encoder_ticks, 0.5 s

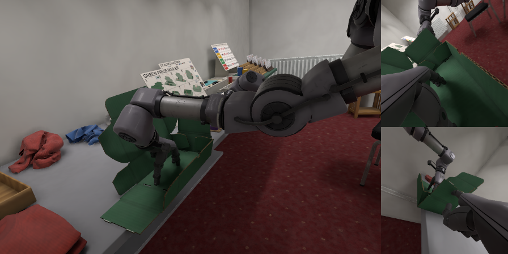R joints 6 25 114 62 -65 -34, 523 -242 832, 28 29 -91, 64 65 40, 0, tips 31 82 89, 31 147 92, 5 40 64, -11 38 58, -27 36 55. L joints 57 -15 37 30 -89 -91, 635 2 796, 10 -5 -99, 21 98 -2, 96, tips 15 10 123, 25 -99 126, 5 -106 125, -11 -40 66, -27 -38 59. Torso joints 366. Base. Camera 394 534 1150, 25 -90 -36, -97 -23 -11
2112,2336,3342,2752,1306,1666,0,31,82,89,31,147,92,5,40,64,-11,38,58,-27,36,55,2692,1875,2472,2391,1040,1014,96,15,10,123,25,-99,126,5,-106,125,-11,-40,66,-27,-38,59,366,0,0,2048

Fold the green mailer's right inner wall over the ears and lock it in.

2176,2239,3329,2655,1189,1671,0,31,83,89,29,138,103,5,41,64,-11,38,58,-27,36,55,2676,1874,2480,2379,1042,1011,82,16,8,123,24,-90,128,5,-106,125,-11,-40,66,-27,-37,60,366,0,0,2048
